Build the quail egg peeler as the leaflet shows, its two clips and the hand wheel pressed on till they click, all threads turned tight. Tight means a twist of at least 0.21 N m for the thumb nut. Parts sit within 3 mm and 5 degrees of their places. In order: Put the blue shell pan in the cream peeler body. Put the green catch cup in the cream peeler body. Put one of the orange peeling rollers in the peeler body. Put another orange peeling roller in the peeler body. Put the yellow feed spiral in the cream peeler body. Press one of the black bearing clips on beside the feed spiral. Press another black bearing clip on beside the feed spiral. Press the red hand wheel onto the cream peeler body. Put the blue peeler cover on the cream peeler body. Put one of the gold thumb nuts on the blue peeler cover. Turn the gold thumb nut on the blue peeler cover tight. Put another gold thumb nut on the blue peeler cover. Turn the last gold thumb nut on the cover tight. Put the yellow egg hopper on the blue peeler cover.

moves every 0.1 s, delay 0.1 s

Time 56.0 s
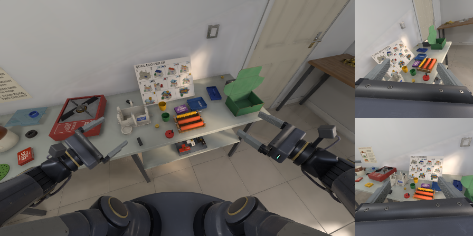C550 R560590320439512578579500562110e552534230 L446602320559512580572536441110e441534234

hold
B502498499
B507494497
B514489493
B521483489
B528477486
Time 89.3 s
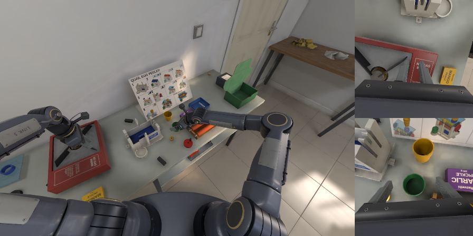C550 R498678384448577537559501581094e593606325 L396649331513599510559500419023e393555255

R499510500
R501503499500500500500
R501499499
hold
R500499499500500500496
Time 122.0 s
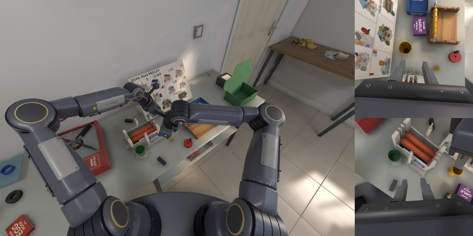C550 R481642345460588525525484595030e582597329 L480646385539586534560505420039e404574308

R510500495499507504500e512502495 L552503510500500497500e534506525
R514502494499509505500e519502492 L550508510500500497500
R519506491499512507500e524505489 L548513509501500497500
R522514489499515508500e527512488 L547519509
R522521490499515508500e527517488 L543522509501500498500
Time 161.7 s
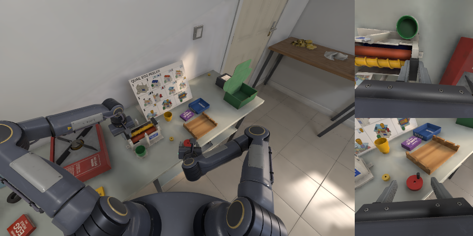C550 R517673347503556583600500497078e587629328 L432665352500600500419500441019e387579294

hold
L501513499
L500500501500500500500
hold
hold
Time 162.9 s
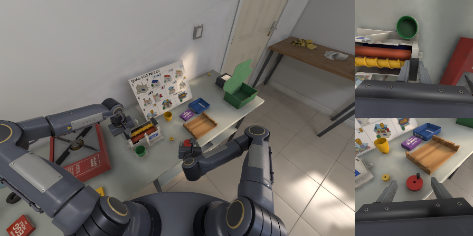C550 R517673347503556583600500497078e587629328 L432665351500600499419499441019e387579293

L500491499
L500489499
hold
L501498499
hold
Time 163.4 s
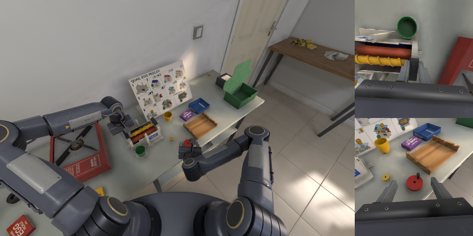C550 R517672347503556583600500497078e587629328 L432662351500600500419500441019e388577292

hold
R501500499 L500502499
L500504499
L501505499
L501504499
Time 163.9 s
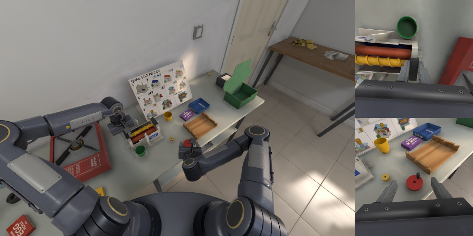C550 R517673347503556583600500497078e587629328 L432663351500600499419499441019e388578293

L501502499
L500501499
hold
hold
L501504499
L501508499499500499500
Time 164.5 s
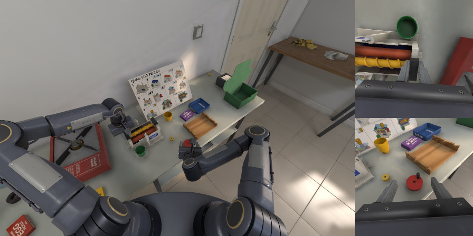C550 R517673347503556583600500497078e587629328 L432664351500600500419500441019e388578293

L501512499
L501515499
L501516498
hold
L500513498
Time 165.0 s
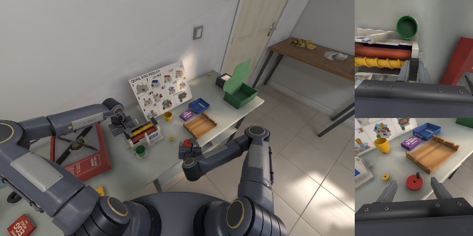C550 R517673347503556583600500497078e587629328 L432665352500600500419500441019e387579295

L500509499
L500506499
L500503499500500500500
hold
R500499499 L501502499
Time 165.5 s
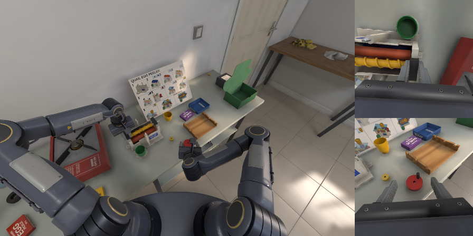C550 R517673347503556583600500497078e587629328 L432664351500600499419499441019e388578294

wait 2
L500502499500500500508
hold
L500501499
L500500499
hold
L500499499
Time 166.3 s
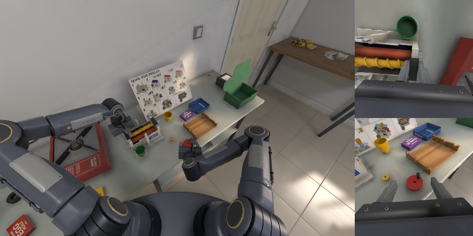C550 R517673347503556583600500497078e587629328 L432665351500600499419500441019e388578293

hold
hold
hold
L500500499
L500501499
hold
hold
hold
L500501499500500500513
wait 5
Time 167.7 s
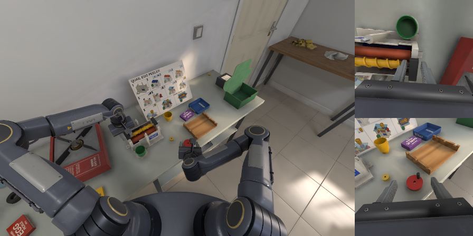C550 R517673347503556583600500497078e587629328 L432665351500600499419500441032e388578293

hold
hold
R501508508
R501518517
R501524519
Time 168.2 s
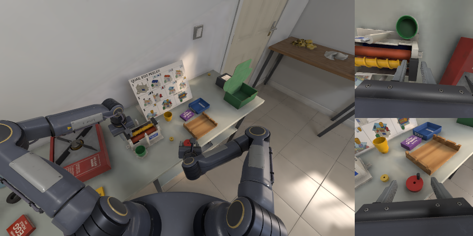C550 R518675350503556583600500497078e588630327 L432665351500600500419500441032e388578293

R501527517
R501524511
R501519506
R500509502
R500503500
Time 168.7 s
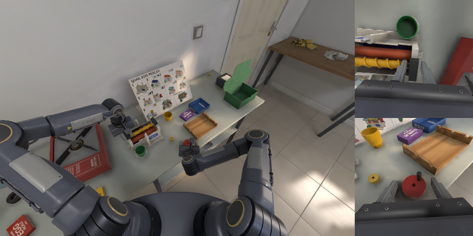C550 R518688357503556583600500497078e589634326 L432665351500600500419500441032e388578293

hold
R500499499500500500460
R500499499500500500460
R501499499500500500460
R501499499500500500460
R500499499500500500460
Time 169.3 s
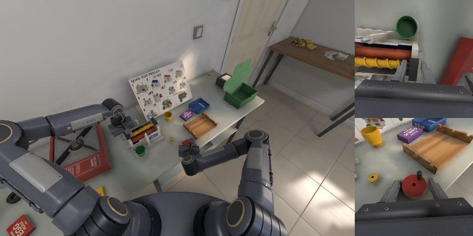C550 R518688357503556583600500497060e589634326 L432665351500600499419500441032e388578293

R500499499500500500490
R500500499500500500490
R501500499500500500490
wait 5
R500487499 L501490499
R500476500500500501500 L501479499
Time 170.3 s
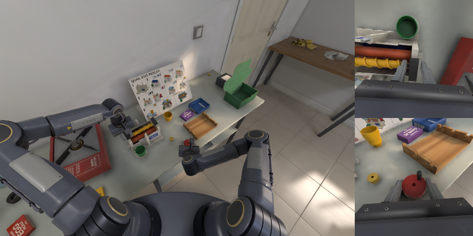C550 R518688357503556583600500497055e589634326 L432665351500600499419500441032e388578293

R497471502497500505500 L500471499
R494474505493501509500 L501468499
R491482507491501511500 L501470499
R490490507490502513500 L500477499500497500500
R489493507489502514500 L500487499500481500500e503493498
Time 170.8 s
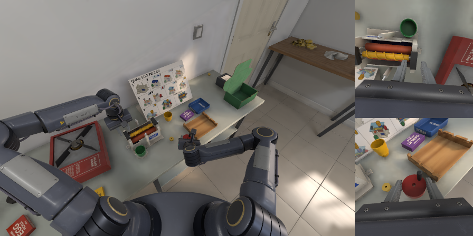C550 R515676359497564577599511495055e594628325 L433651351500600500419500441032e390571289

R488494508489502514500 L501495499500464500500
R489494508489502513500 L501499500500456500500
R489493507489502512500 L500499499500455500500
R490493506489502512500 L500499499500455500500
R490494505489502511500 L500499499500456501500
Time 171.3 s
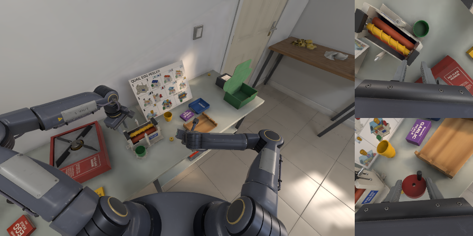C550 R509673363482576562593533486055e597629322 L432648351500600499470499405032e393566287

R493495504492502508500 L501499499500454501500
R495496503495501505500 L499499499501458500507
R494496503493502506500 L489501495502470500500
R491494505490503508500e495506502 L476502492503483501519
R489493506487503509500e493507503 L464503489504487501500
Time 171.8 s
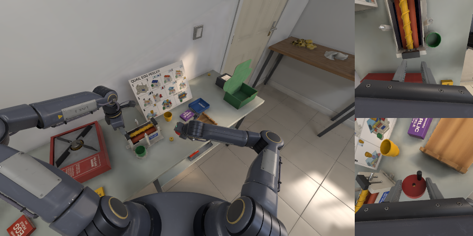C550 R504670366472582550587544476055e597631322 L430648350500600501543501410038e397560285

R489493506486504509500 L455504486505485502506
R490493506486504509500 L450504484506484502500
R491493506487503509500 L448504484507483502507
R493494504491502506500 L448504484507483501500
R495496503494502504500 L449504484507483501505
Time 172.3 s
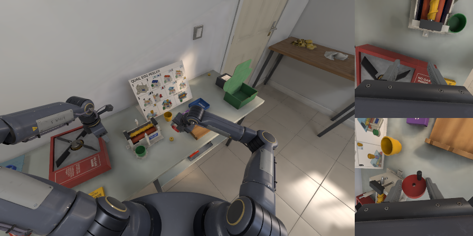C550 R499667370461587530577549459055e593633324 L406651343495599510567510427064e397554270

R495496503492503504500 L453504485506484501500e499498482
R493494504489503505500 L458503487506486501503e497500485
R491493505486503506500 L468502491505490501500
R490492506485504507500 L478501493503493501500
R490492506485504506500 L485501495502495500500
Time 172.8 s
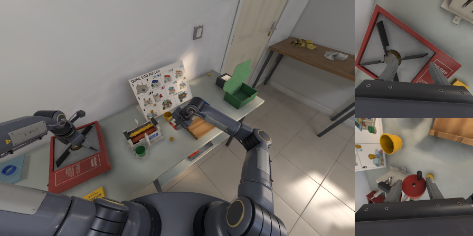C550 R495664372454587516570547446055e588634327 L382653337490598519584518449072e397552260

R490491506484504505500e480501508 L485500494502495500500
R490491506484504505500 L476501491504492500500
R490491506484504505500 L464502488506488500500
R491491506485504504500 L456503486507485499500
R492492505487503504500 L452504485507485499500
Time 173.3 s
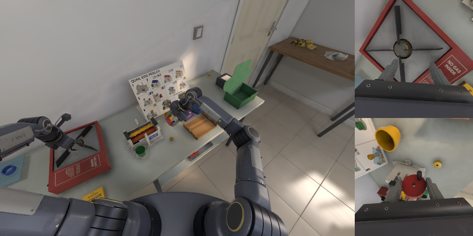C550 R489660376445583493561534428055e578633331 L369654333487596524591521464072e395553257

R496495503492502503500 L455504485507486499500
L461502487507487499500
L472501491505490499500
L481500494504494499500
L486500495503496500500
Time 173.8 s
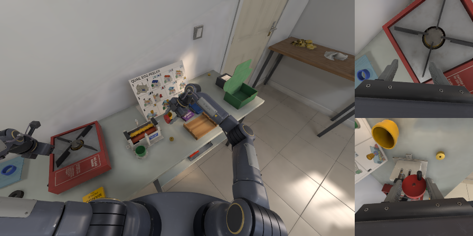C550 R486658378442580484557526422055e573632332 L346656326483593532597521490072e390558251

L483500493503495500500
L474502491505491499500e488515489
L462503488507488498500e483523484
L455503485508486497500e481528482
L451503484509485496500e481531483
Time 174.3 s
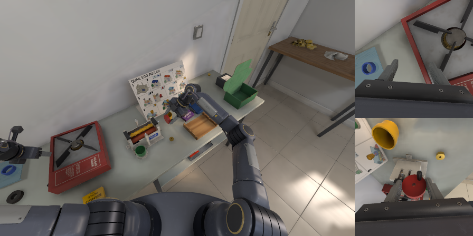C550 R486658378442580484557526422055e573632332 L332657322480591537598519506072e385565246

L448503484510485496500e480536484
L449503484510485496500e481538487
L450503484509485496500e484537492
L453503486509486497500e485539495
L461502488508488497500e488534499
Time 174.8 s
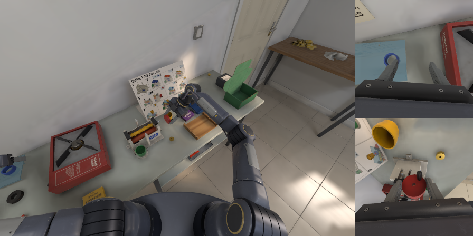C550 R487658378442580484557526422055e573632333 L304660314476585546593507536072e375584238

L471501490506491498500e492524503
L486499495503495500500
hold
hold
hold
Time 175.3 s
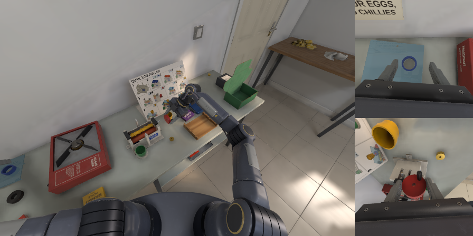C550 R487658378442580484557526422055e573632332 L291661310472582550587500549072e371594238

hold
R496507505
R491514512499500500500
R488519516
R488519517
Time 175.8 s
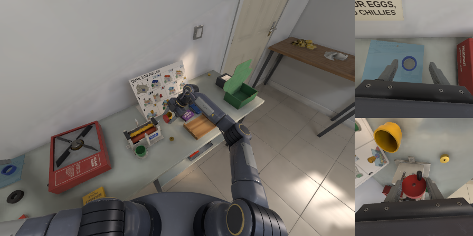C550 R484662382442580483557525422055e569632333 L291661310472582550587500549072e371594238

R488519515
R488516511500500500500
R490509505
R493501499
R496498495
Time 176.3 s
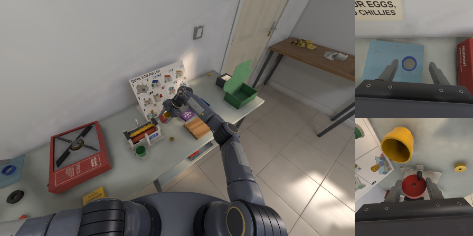C550 R477670388442580483557525422055e558633335 L291661310472582550587500549072e371594238

R496499494
R494499494
R492499493
R495499495
R499499497
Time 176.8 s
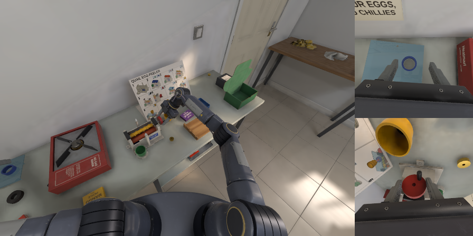C550 R474670385442580483557525422055e557633335 L291661310472582550587500549072e371594238

hold
R501499499
hold
R499499498
R498499496
R497499496
R497500496
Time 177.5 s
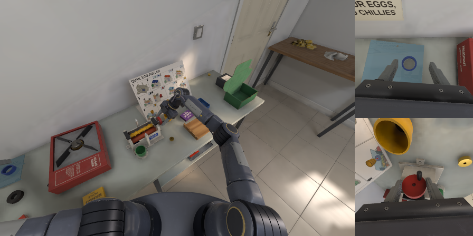C550 R473670384442580483557525422055e557634335 L291661310472582550587500549072e371594238

R497500497
R499499497
R499499498
R499499498
hold
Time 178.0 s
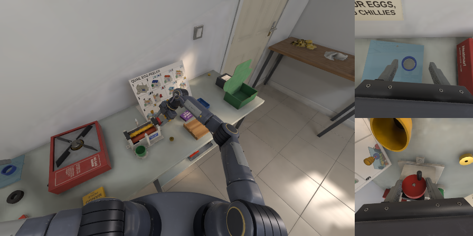C550 R472670383442580483557525422055e557634335 L291661310472582550587500549072e371594238

hold
R496501496499500501500
R493502494499499502500
R490503492498499503500
R487504490498499503500
R487504490
R486505489
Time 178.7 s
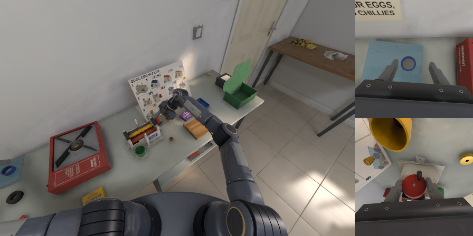C550 R470670383441579483557525422055e556634334 L291661310472582550587500549072e370594238

hold
R487504490
R490503492499498501500 L499500499
R493502494500498500500
R496501496500499500500e496504499
R498500497500500500500
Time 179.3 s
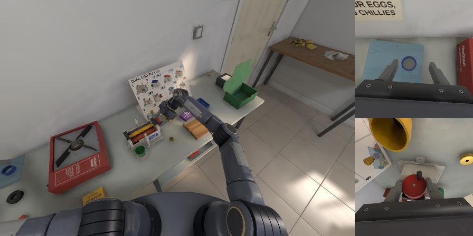C550 R471670383441579483557525422055e556634334 L291661310472582550587500549072e370595238

R498500497
R498500497500499500500
hold
hold
R498500497500500500508
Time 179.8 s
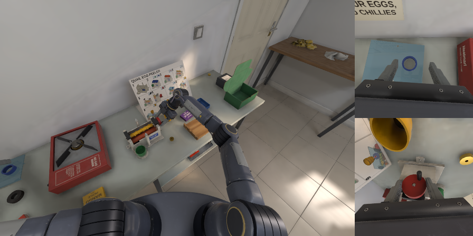C550 R472670383442579483557525422055e556634334 L291661310472582550587500549072e371594238

R499500498
R500500499
R502500500
R504500501
R506500503
hold
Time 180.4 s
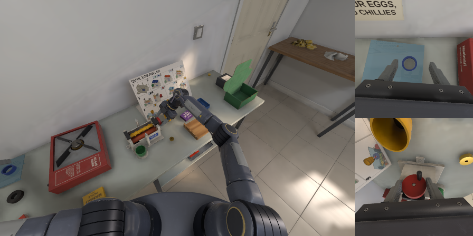C550 R472670384442579482557525422055e557634335 L291661310472582550587500549072e371594238

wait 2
R500500499500500500490
hold
R502500499
R503500501
hold
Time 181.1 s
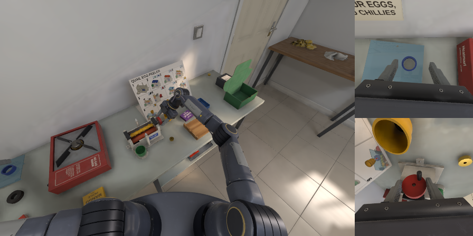C550 R473670384442579482557525422055e557634335 L291661310472582550587500549072e371594238

R502500500
hold
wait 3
R499500498501500500500
R497499496
R496499496
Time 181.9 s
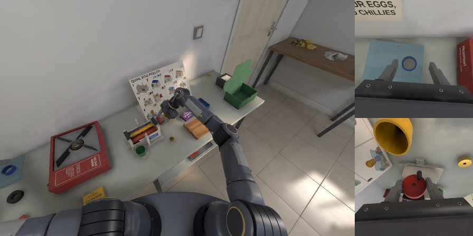C550 R473670385442579483557525422055e557634335 L291661310472582550587500549072e371594238

R497499496
R498500497
hold
R500499498
hold
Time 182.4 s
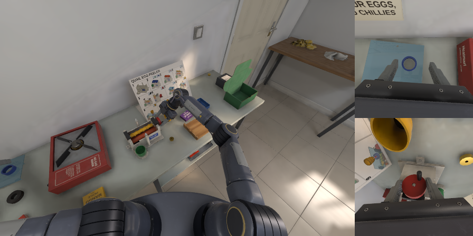C550 R472670384442579483557525422055e557634335 L291661310472582550587500549072e371594238

hold
R496501496500499501500
R492503494499499502500
R489504491498499502500
R486505489498498502500
R485506489
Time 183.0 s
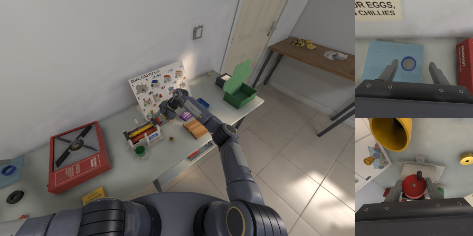C550 R471670383441579483557526422055e556635334 L291661310472582550587500549072e370594238

R485506488
R485506488
hold
R489504491
R493503494500499500500
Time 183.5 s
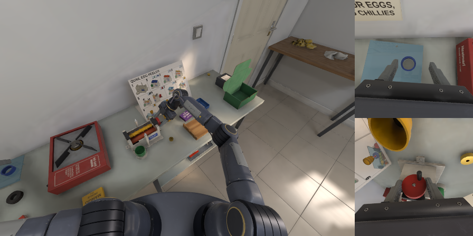C550 R470670383440578482557526422055e555635334 L290661310472582550587500549072e370595238

R497501496
R499500498501499499500
R499500498
R499500498500500500500
hold
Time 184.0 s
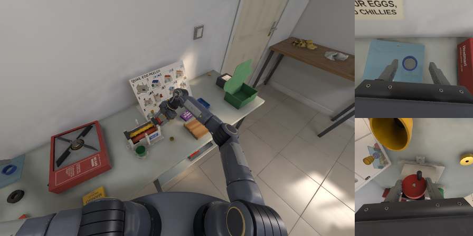C550 R472670383442579483558525422055e557634335 L291661310472582550587500549072e371594238

hold
R499500498501500500508
hold
R501500499
R503500500
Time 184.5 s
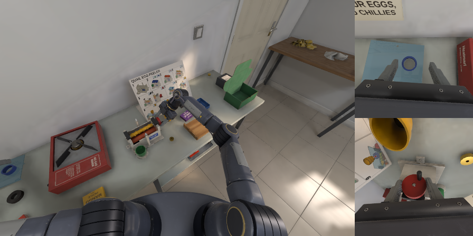C550 R471670383441579483557526422055e557634334 L291661310472582550587500549072e371594238

R504500501
R504500502
R503500501
hold
hold
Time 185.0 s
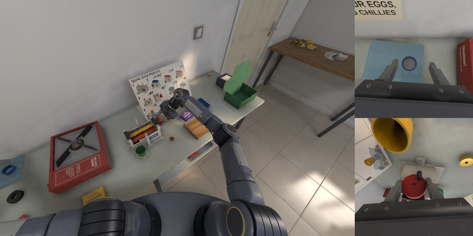C550 R472670384441579483557526422055e557634335 L291661310472582550587500549072e371594238

R502500500500500500490
R503500500
R504500501
R505500502
hold
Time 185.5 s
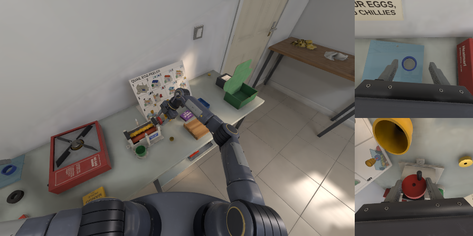C550 R473670385441579483557526422055e557634335 L291661310472582550587500549072e371594238

hold
hold
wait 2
R499500497500500499500
R496500496
R495500495
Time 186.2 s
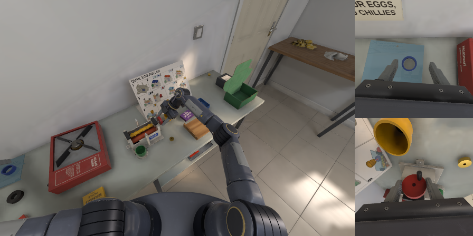C550 R473670385442579483557525422055e557634335 L291661310472582550587500549072e371594238

R496499495
R497499496
hold
R500499498
hold
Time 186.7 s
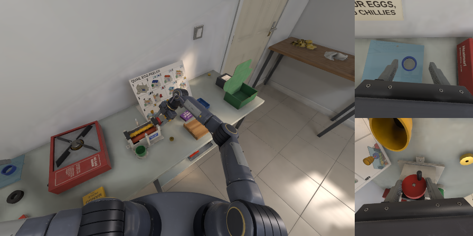C550 R471670383442580483557525422055e557634335 L291661310472582550587500549072e371594238

hold
R496501496499499501500
R492503494498499502500
R488504491498499502500
R486505489498498502500
R485505489
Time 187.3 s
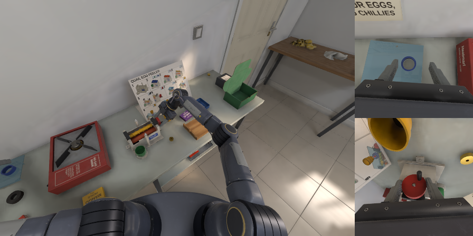C550 R470670383441579482557525422055e555634334 L291661310472582550587500549072e370594238

R484506488499498502500
hold
R486505489
R489504491499499501500
R493502494500499500500
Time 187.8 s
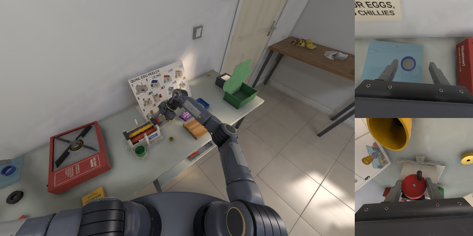C550 R470671383440578482557525422055e555635334 L290661310472582550587500549072e370595238

R497501496500499499500
R499500498500500499500
R499500498
R499500498
hold
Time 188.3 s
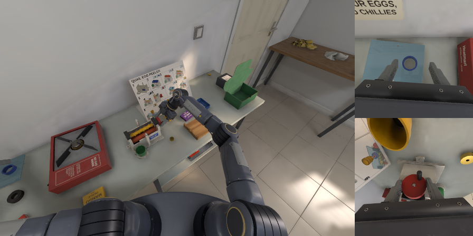C550 R471671383441579482557524422055e556634335 L291661310472582550587500549072e371594238

hold
R499500498500500500508
hold
R501499499
R502499500
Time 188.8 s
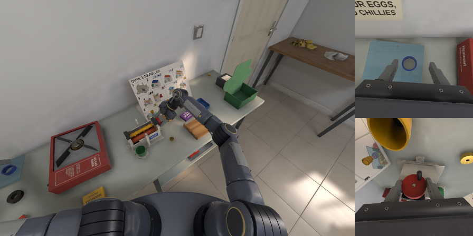C550 R471671383441579482557524422055e556634335 L291661310472582550587500549072e371594238

R503499501
R504500501
hold
hold
R501499499500500499500
